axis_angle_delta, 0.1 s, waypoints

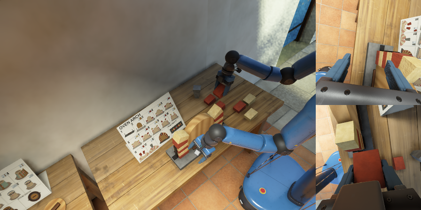R 555 100 298, 6 28 -96, 98 -21 0, 59. L 439 516 242, 32 27 -91, 93 -25 26, 78. Base. Camera 144 890 1194, 54 -39 -74, -72 -68 -16

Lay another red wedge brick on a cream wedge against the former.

right position: -2.0 9.2 0.9; rotation: -0.97 0.23 0.00 14.3; gripper: 4.2
left position: 0.0 0.0 0.0; rotation: -0.02 -0.90 0.43 0.4
base: 0.0 0.0 0.0
